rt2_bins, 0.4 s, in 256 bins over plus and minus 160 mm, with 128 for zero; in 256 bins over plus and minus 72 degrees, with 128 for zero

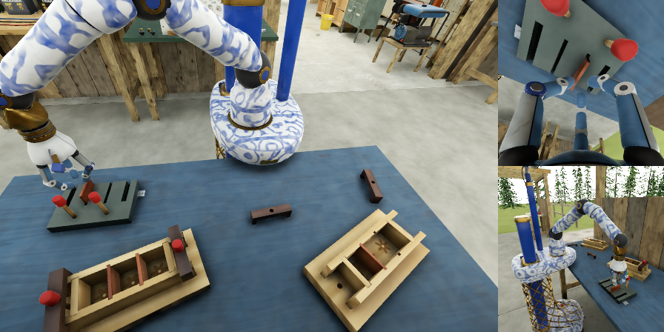R 260 -511 95, 1 0 -100, 1 -100 0, 25, tips 0 -20 146, 18 10 146, -18 11 147. Base. Camera 721 -135 570, -68 15 -72, 17 99 4

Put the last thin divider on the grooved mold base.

0 129 128 114 128 128 127 210 128 128 128 128 128 128 128 128 128 128 128 128
